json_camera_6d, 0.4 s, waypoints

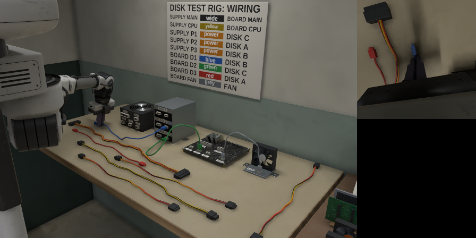R -366 22 1499, -20 85 49, 64 -27 72, 4. Base. Camera 549, 0 -94 -34
{"arm": {"position": [-0.366, 0.022, 1.499], "rotation": [-0.739, -0.456, 0.496, 0.645, -0.265, 0.717], "gripper": 0.004}, "base": [0.000, 0.000, 0.000]}

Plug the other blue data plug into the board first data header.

{"arm": {"position": [-0.366, 0.022, 1.499], "rotation": [-0.739, -0.456, 0.496, 0.645, -0.266, 0.717], "gripper": 0.022}, "base": [0.000, 0.000, 0.000]}
